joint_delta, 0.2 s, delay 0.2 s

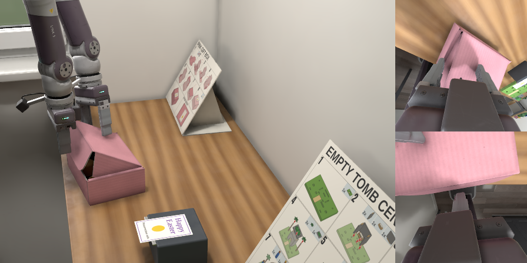R joints -34 26 37 108 1 9 29, 313 -16 973, 0 0 -100, 8 -100 0, 0. L joints -10 31 39 94 49 18 -13, 415 75 966, 3 -25 -97, 42 -88 24, 77. Torso joints 851. Base. Camera 173 -1297 1673, 32 83 -46, 93 -36 1

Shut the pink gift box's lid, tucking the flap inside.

R522546490448501515477500 L498501499501498498503499 B500500500
